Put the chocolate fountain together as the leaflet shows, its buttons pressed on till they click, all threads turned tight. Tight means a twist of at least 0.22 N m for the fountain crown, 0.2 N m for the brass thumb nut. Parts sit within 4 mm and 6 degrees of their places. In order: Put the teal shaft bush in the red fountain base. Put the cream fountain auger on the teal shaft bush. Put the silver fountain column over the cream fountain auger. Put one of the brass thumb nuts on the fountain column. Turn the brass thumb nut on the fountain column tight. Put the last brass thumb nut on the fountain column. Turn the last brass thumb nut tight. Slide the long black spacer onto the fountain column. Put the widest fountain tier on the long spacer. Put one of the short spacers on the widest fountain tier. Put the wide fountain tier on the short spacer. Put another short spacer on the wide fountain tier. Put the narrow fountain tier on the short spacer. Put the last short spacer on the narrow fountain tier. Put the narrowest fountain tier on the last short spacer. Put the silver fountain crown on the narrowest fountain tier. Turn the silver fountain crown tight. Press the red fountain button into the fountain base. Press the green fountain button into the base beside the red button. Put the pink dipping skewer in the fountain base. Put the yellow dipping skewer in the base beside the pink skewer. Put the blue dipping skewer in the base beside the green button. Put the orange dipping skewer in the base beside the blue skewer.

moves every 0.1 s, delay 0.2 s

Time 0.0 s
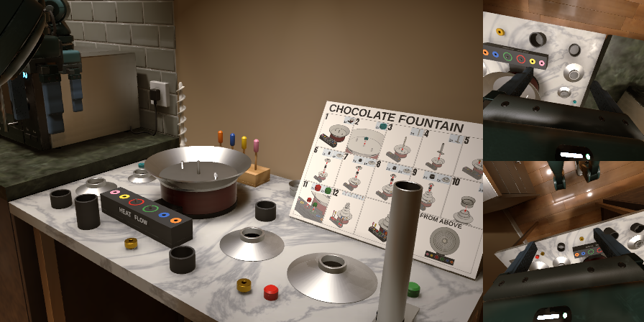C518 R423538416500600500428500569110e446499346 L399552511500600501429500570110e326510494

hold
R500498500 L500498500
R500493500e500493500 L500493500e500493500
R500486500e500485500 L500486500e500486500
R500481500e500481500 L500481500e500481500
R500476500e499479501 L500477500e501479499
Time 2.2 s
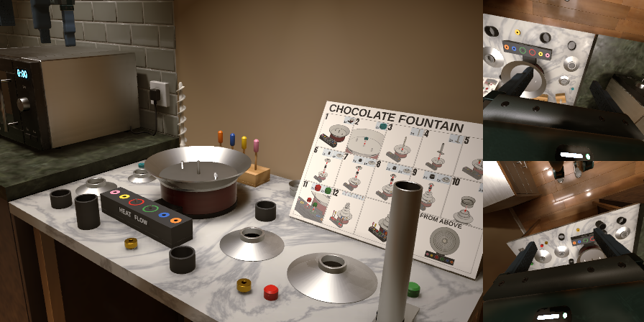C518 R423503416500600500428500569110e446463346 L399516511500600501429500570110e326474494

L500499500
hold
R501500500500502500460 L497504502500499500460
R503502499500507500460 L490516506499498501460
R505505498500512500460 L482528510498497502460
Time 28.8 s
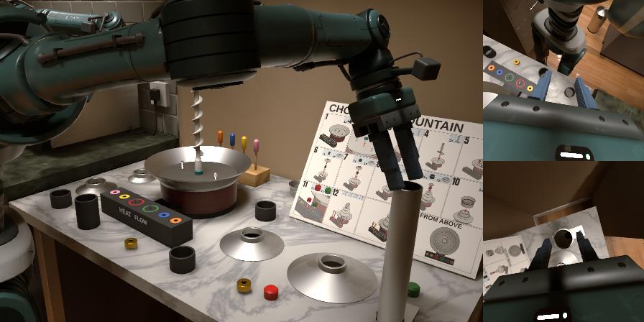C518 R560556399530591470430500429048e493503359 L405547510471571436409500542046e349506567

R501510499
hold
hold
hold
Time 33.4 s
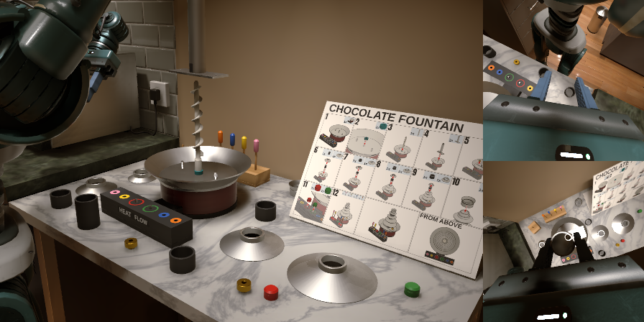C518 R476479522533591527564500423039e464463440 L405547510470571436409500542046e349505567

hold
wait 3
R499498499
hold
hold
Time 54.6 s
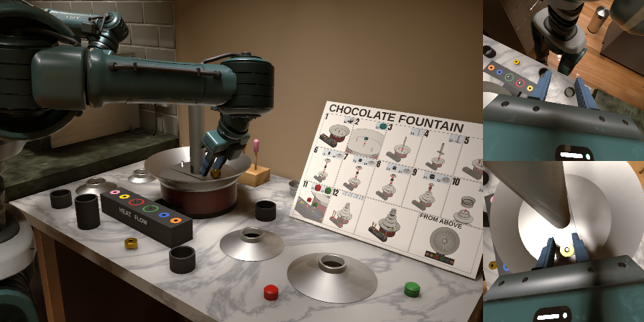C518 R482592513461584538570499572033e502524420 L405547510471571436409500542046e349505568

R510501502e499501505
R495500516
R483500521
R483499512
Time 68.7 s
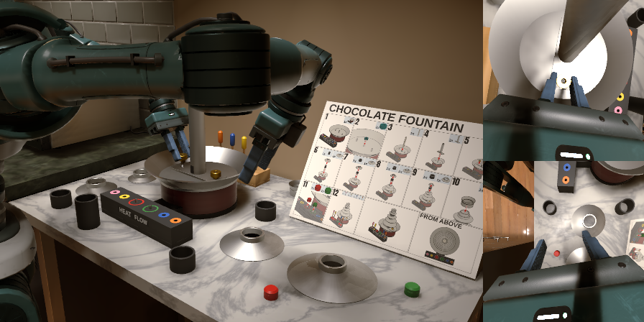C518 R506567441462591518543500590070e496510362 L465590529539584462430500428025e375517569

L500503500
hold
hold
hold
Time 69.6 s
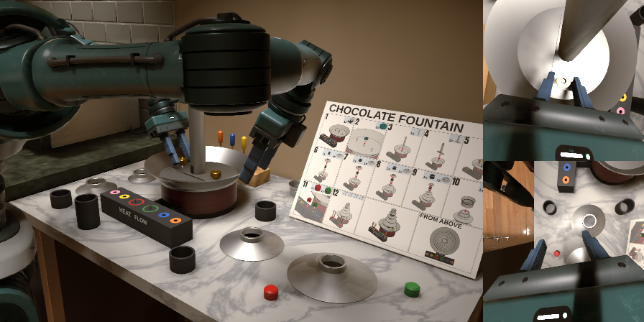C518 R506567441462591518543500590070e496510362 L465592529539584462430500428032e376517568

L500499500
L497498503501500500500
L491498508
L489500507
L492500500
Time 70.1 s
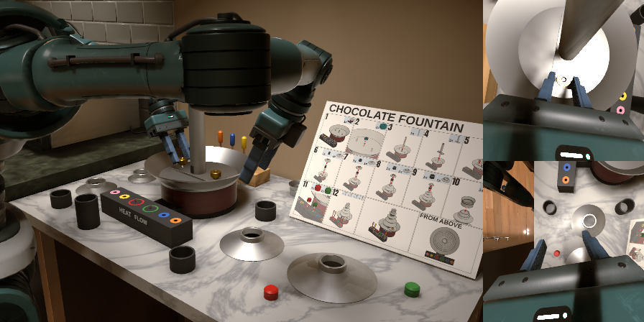C518 R506567441462591518543500590070e496510362 L464591530539584462430501428032e375516569

L501500491
L515500481
L520501481
L516501493
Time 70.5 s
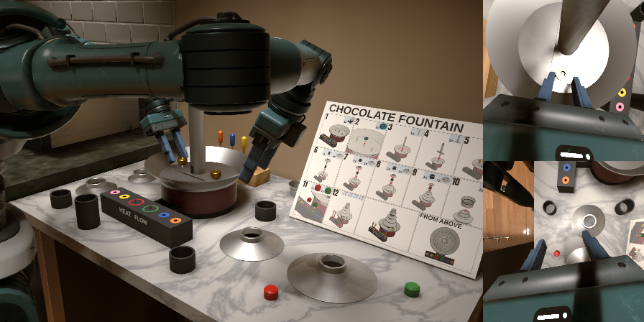C518 R506567441462591518543500590070e496510362 L464591529540584463431501428033e375516569

L503500509
L487500520
L480500518
L484499506
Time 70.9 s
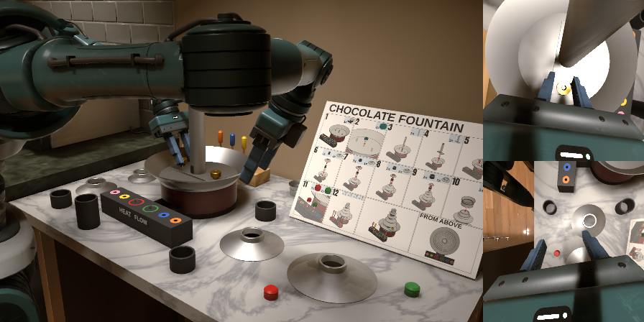C518 R506567441462591518543500590070e496510362 L465592530539584462430500429033e376517568

L497500490
Re500501500 L514500479e520495497
L519501481e525497496
L515501494e516502497
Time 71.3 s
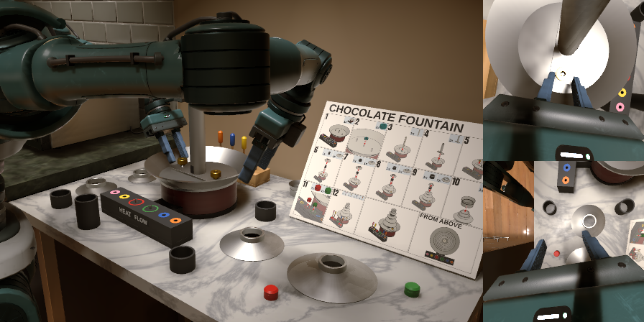C518 R506567441462591518543500590070e496510362 L464591529540584463431501428033e376516569

L503500509e500503500
L487500520e483502504
L481500518e477501505
L485500506e483499502
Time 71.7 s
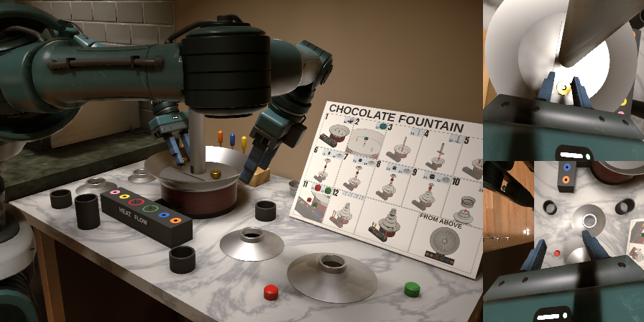C518 R506567441462591518543500590070e496510362 L465592530539584462430500429033e376517568

L497500490e500498500
L513500479e519496497
L519500482
L515501494
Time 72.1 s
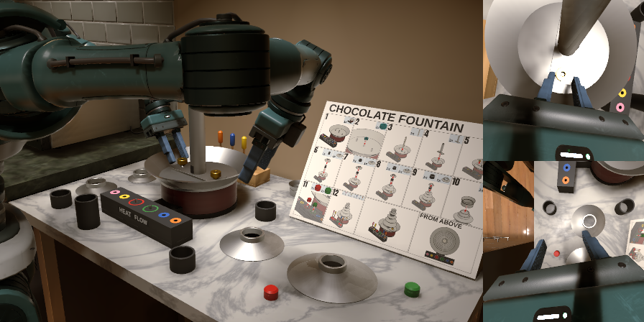C518 R506567441462591518543500590070e496510362 L464591528540584463431501428033e376516569

L503500509
L487500520
L481500518
L484500506
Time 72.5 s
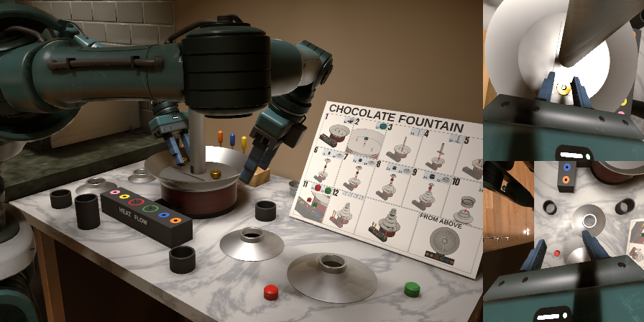C518 R506567441462591518543500590070e496510362 L466592528539584462430500429033e379517568

L497500490
L513500479
L519500481
L515500494
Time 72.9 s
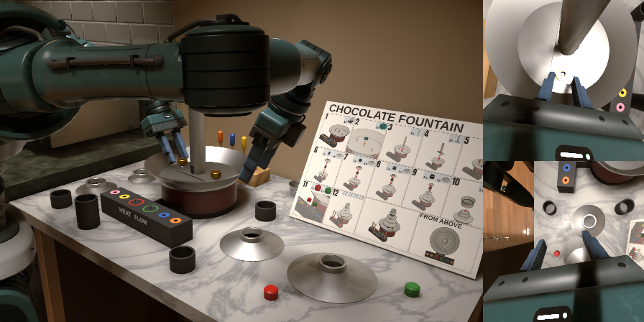C518 R506567441462591518543500590070e496510362 L464592528540584463431501428033e375517569

L503500509
L487501521
L480501518e478499504
L485499505e485496503
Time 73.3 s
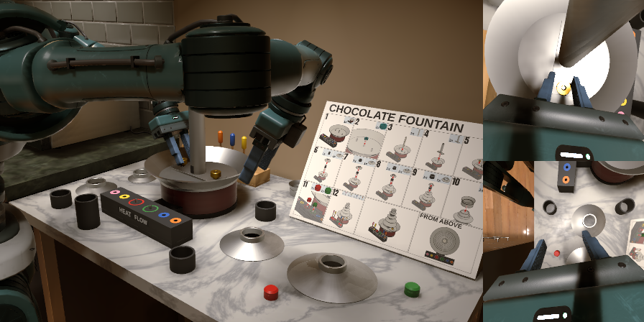C518 R506567441462591518543500590070e496510362 L465592530539584462430500429033e376518568

L497500490e502496499
L513501480
L519501482
L515500494
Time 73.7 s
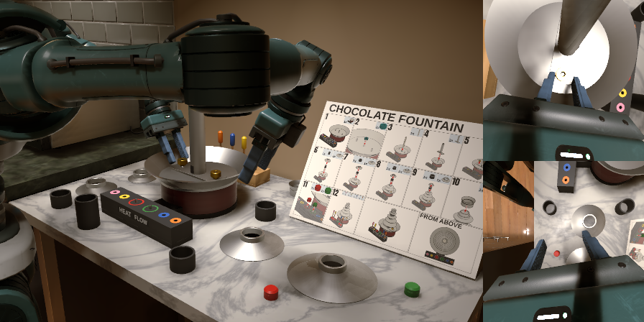C518 R506567441462591518543500590070e496510362 L463592530540584463431501428033e373516569

L503500509
L487500520
L481500518
L485500506
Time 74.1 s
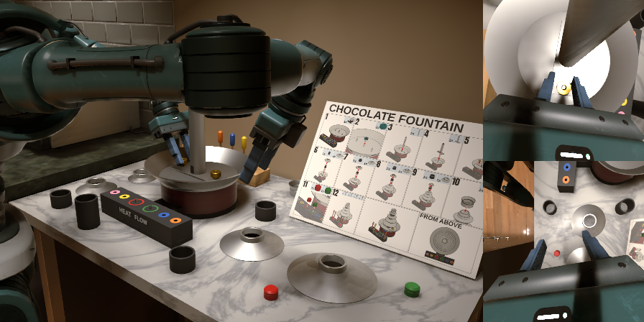C518 R506567441462591518543500590070e496510362 L465592530539584462430500429033e376517568

L497500490
L513500479
L519500482
L515500494
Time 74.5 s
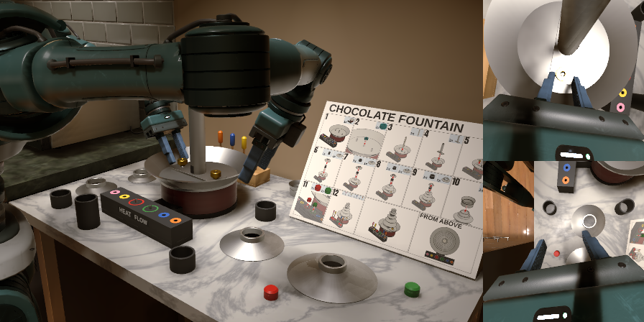C518 R506567441462591518543500590070e496510362 L463592530540584463431501428033e373517569

L503500509
L487500520
L483500521e479499504
L491500513e489497502
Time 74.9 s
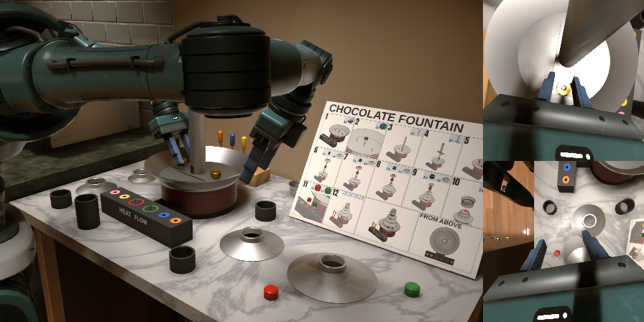C518 R506567441462591518543500590070e496510362 L466592528539584462430500429033e379518568

R501500500
hold
hold
L497499497
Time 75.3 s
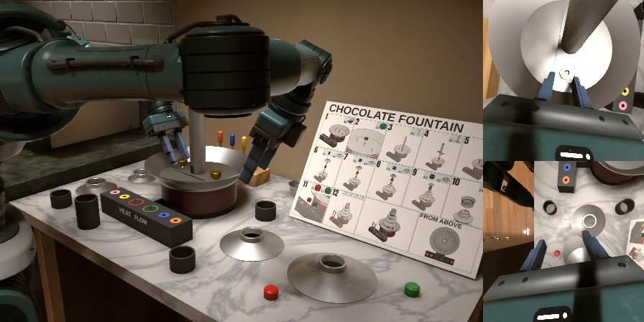C518 R506567441462591518543500590070e496510362 L462592533539584462430500429033e373517569

L495499492
L506500483
L518501479
L518501487
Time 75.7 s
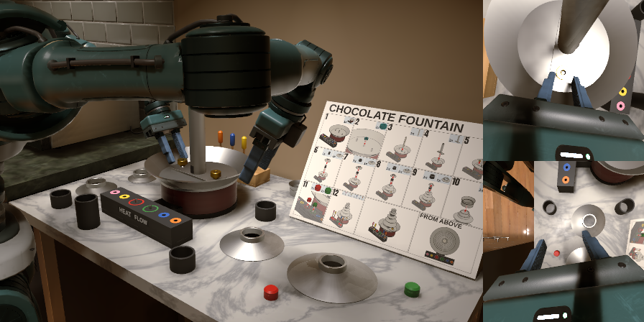C518 R506567441462591518543500590070e496510362 L463592530540584463431501428033e374517569

L510501502
L495500516
L482500520
L482499513
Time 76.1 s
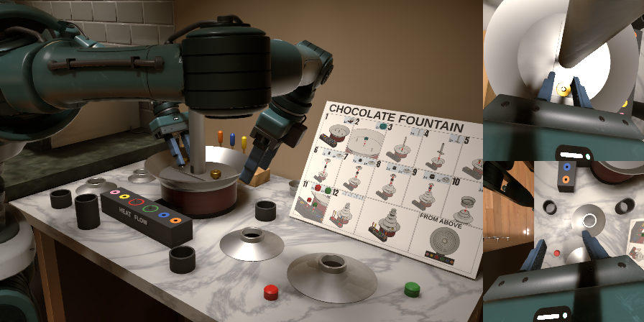C518 R506567441462591518543500590070e496510362 L466592529539584462430500429033e378518568

L489499498
L505500484
L518501479e525497497
L518501487e523498496
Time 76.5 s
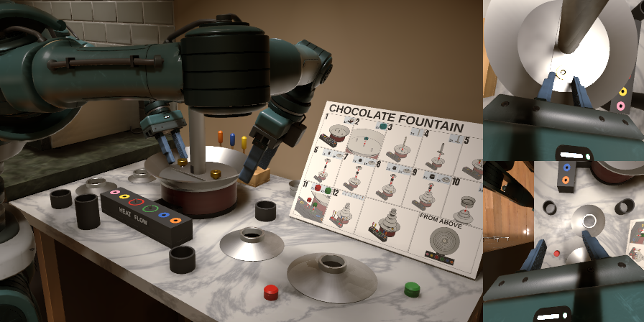C518 R506567441462591518543500590070e496510362 L462592531540584463431501428033e372518569

L510501502
L495500516
L482500520
L482500513
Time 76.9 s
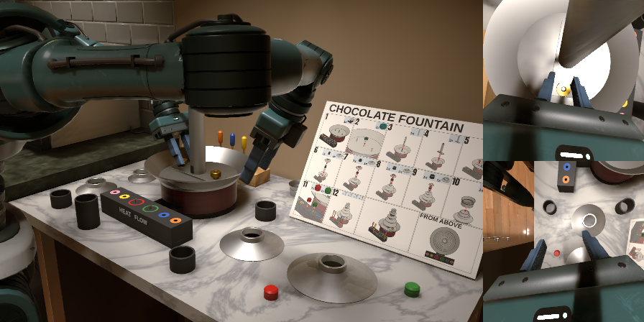C518 R506567441462591518543500590070e496510362 L466592529539584462430500429033e378517568

L489500498
L505500484
L518500479
L518500487
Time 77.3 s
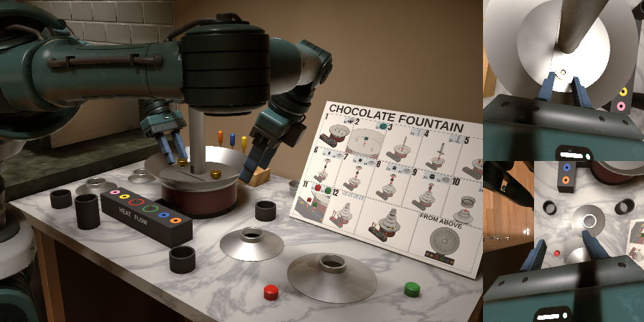C518 R506567441462591518543500590070e496510362 L463592530540584463431501428033e374517569

L510500502
L495500516
L482500520
L482500513
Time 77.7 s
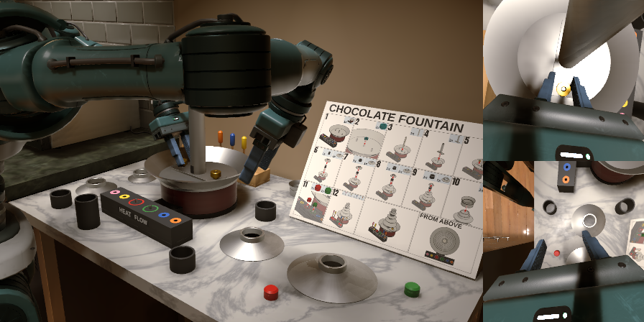C518 R506567441462591518543500590070e496510362 L466592529539584462430500429033e377518568

L490500498e492495502
L505500484
L518499479
L518500487
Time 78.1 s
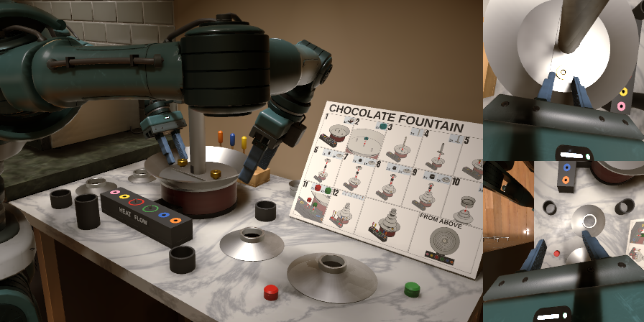C518 R506567441462591518543500590070e496510362 L463592530540584463431501428033e374517569

L511500502
L495500516
L482500520
L481500513
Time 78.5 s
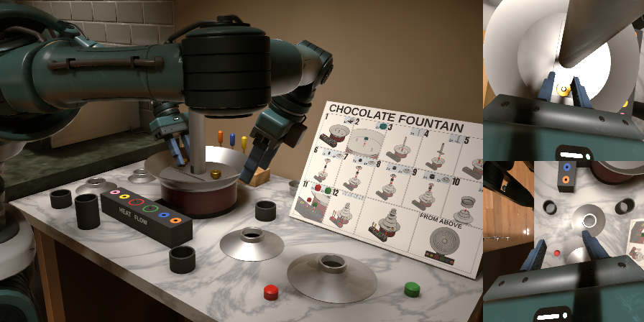C518 R506567441462591518543500590070e496510362 L466592529539584462430500429033e378518568

L489500498
L505500484
L518500479
L518500487e523499496
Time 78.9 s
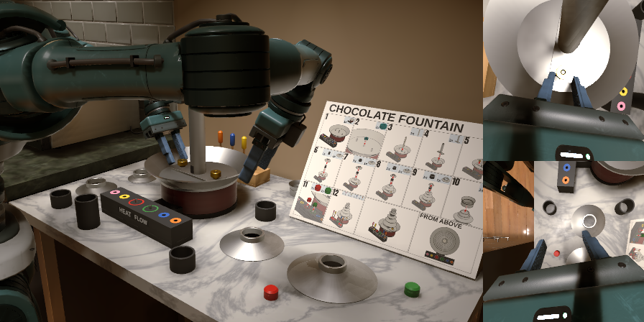C518 R506567441462591518543500590070e496510362 L463592530540584463431501428033e374518569

L511500501e510500498
L496500516e491500502
L481501520
L481500513
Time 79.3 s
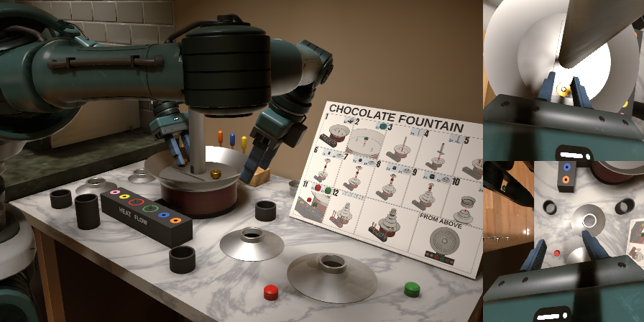C518 R506567441462591518543500590070e496510362 L467592528539584462430500429033e378518568

L489500498
L505500484
L518500479
L518501487
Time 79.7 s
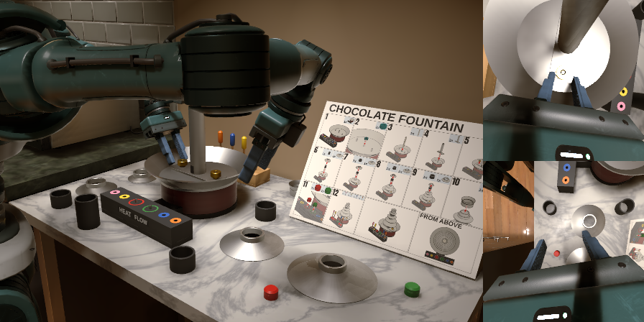C518 R506567441462591518543500590070e496510362 L463592530540584463431501428033e374517569

L511501501
L495500516
L482500520
L486500513
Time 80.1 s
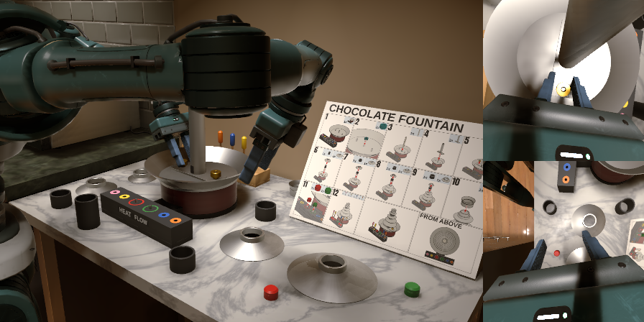C518 R506567441462591518543500590070e496510362 L467593528539584462430500429033e378518568

L497500498
L504500492
L505500494
L503500497
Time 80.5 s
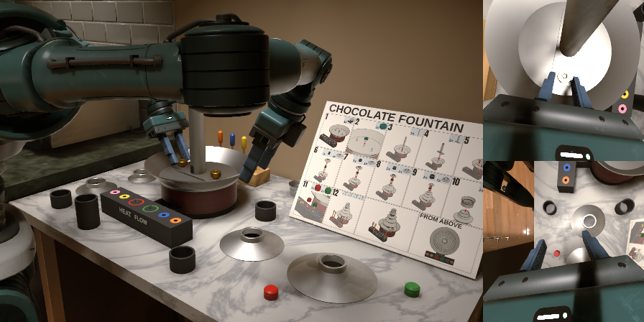C518 R506567441462591518543500590070e496510362 L464593530539584462430500428032e375518569

hold
hold
hold
L500500500500500500468
hold
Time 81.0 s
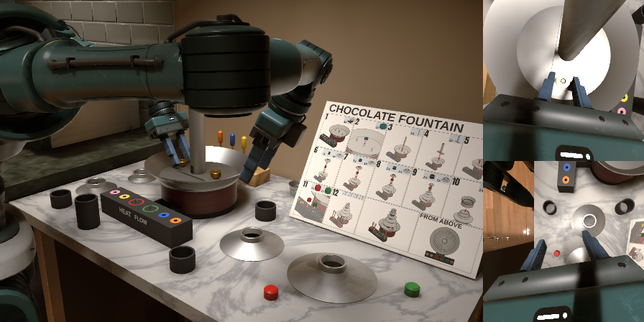C518 R506567441462591518543500590070e496510362 L465593529539584462430500428032e376518569

hold
hold
L499500500500503500500
L499500500499510500500
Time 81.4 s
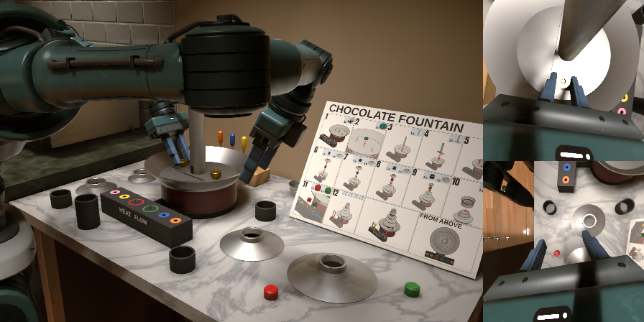C518 R506567441462591518543500590070e496510362 L465593529539584462430501428025e376518569

L499500500499514500500
L499500499500516500500
L499500499500516500500
L499500499500516500500
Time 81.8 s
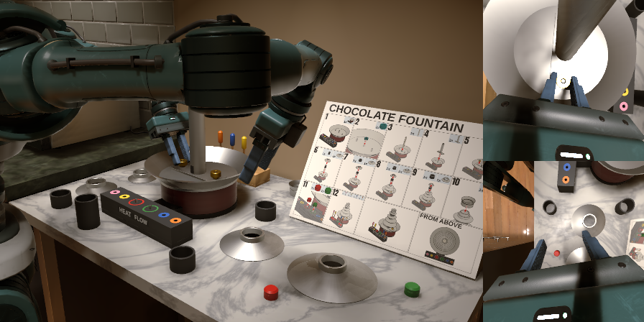C518 R506567441462591518543500590070e496510362 L465593529535584458422500437025e377520568

L499500499500513500500
hold
hold
hold
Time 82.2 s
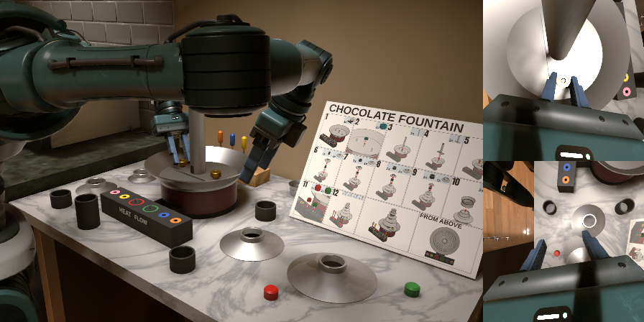C518 R506567441462591518543500590070e496510362 L464593529525584451411500455025e380523567

L500500499500502500540
L500500499500502500540
L500500500500501500540
L500500501501501500534
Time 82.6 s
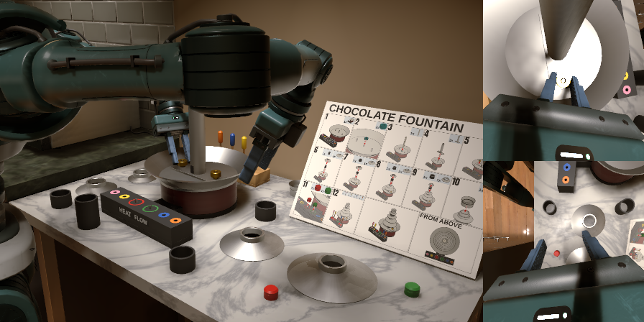C518 R506567441462591518543500590070e496510362 L464593529524584451410500456036e380523567

hold
L500500500500500500500
hold
hold
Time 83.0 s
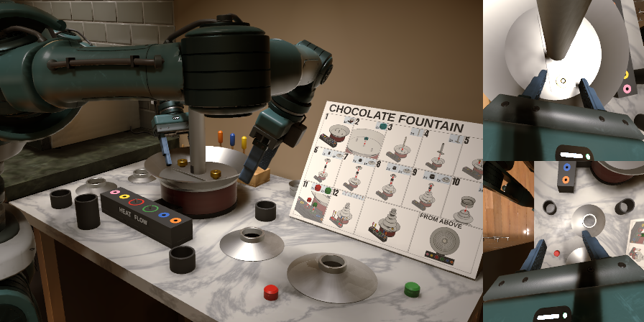C518 R506567441462591518543500590070e496510362 L464593529524584451410500457070e381523567

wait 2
L499493502e498492501
Re500496501 L498481505
L492473501499502500500
L482473493498505499500
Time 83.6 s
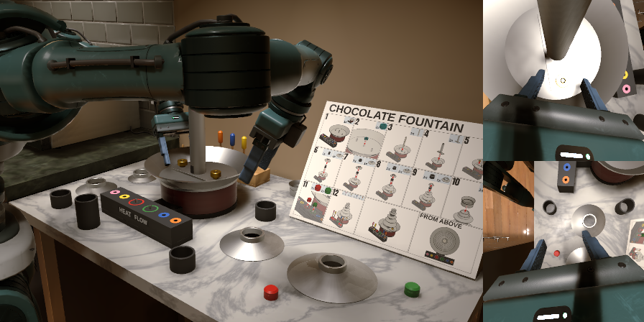C518 R506567441462591518543500590070e496510362 L464590530524584451410500456070e380520568

L472479484497509499500
L465487475496513499500
L462494469496515499500
L461500467496516499500
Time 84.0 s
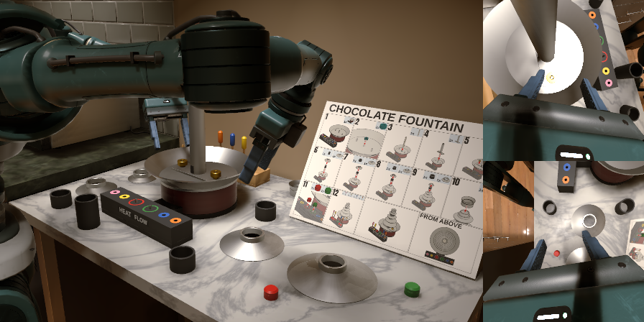C518 R506567441462591518543500590070e496509362 L456581527521583448407500463070e373517569

L462504467496516499500
L463507467496516500500e492505500
L463510467495516500500e495503500
L464514468495516500500e497507500
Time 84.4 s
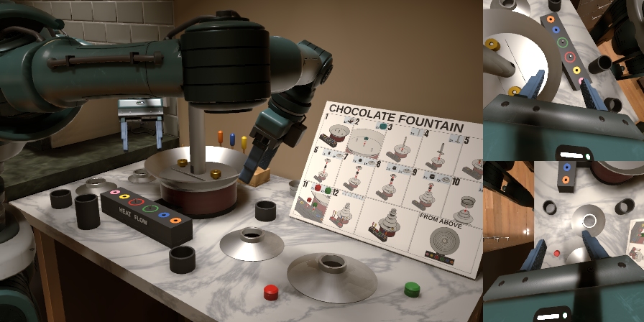C518 R506567441462591518543500590070e496509362 L437580511507579439401501489070e364519570

L466516469495515501500
L469517471495514501500
L474515477496512501500
L480511484497509501500
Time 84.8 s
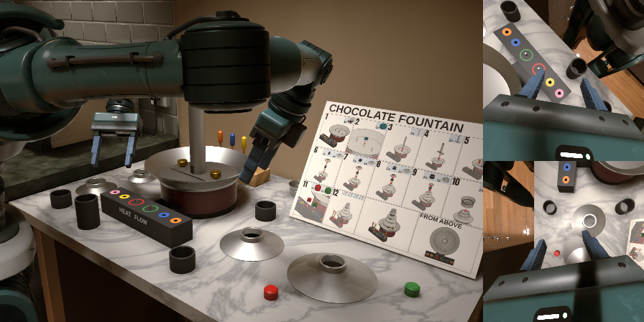C518 R506567441462591518543500590070e496509362 L421587497491574433401500513070e364524569

L488507490498505500500
L495503496499502500500
L499501499
hold
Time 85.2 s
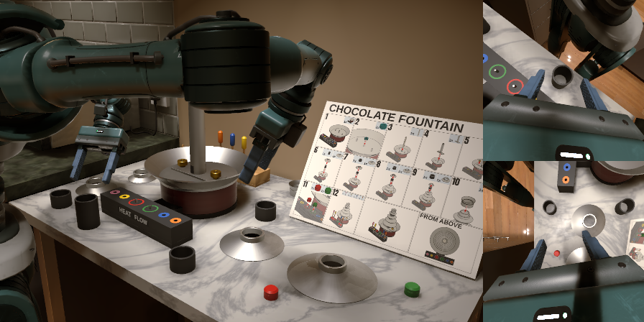C518 R506567441462591518543500590070e496509362 L414591491484571432403501524070e365526569

hold
L500509496500500500490
L499518492
L498521490
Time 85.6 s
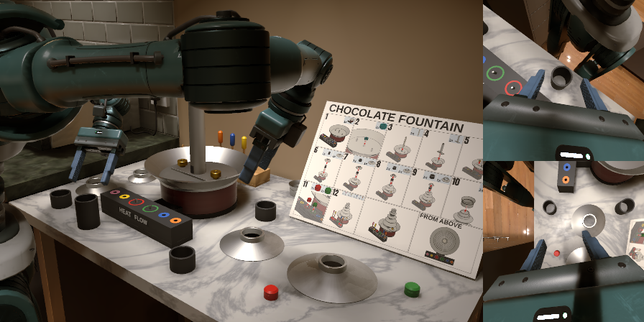C518 R506567441462591518543500590070e496509362 L414593490483571432403500524069e366527569

L498521490500500501500e511509498
L499519492e511509497
L499516494e507507498
L499509497
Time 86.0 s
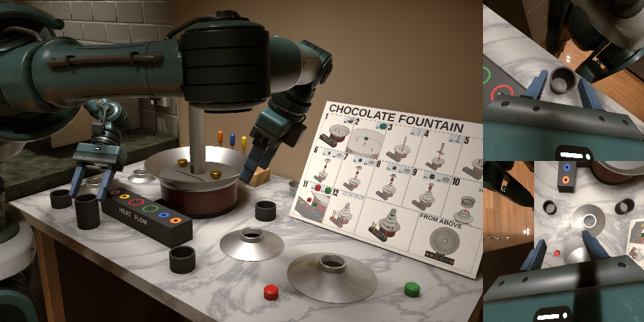C518 R506567441462591518543500590070e496509362 L413602486482571431403499525060e370532568

hold
hold
L500500500500500500460
L500500500500500500460
L500500500500500500460
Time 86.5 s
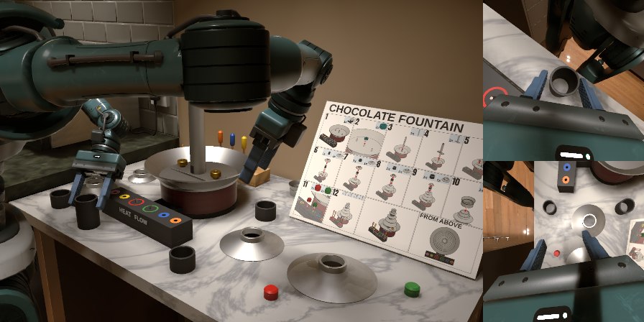C518 R506567441462591518543500590070e496509362 L413604485482571432403500524060e371533568

L500500500500500499460
L500497500500500500490
L502485501500500500490
L506471503500500500490
